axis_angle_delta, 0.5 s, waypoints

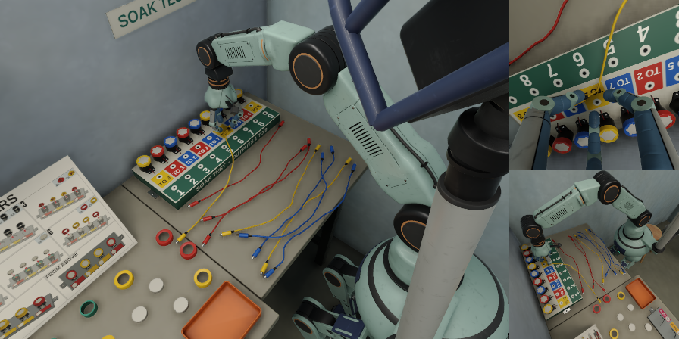R 596 -52 77, 1 0 -100, 77 63 0, 33, tips 0 -25 146, 22 12 147, -21 13 146. Base. Camera -1 489 781, 43 -49 -76, -77 -64 -3

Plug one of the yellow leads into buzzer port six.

position: 2.2 -2.5 0.5; rotation: 0.00 0.01 -1.00 9.2; gripper: 3.4; thumb: 0.0 -0.1 -0.1; index: 0.1 0.0 0.0; middle: 0.0 0.0 0.0
base: 0.0 0.0 0.0
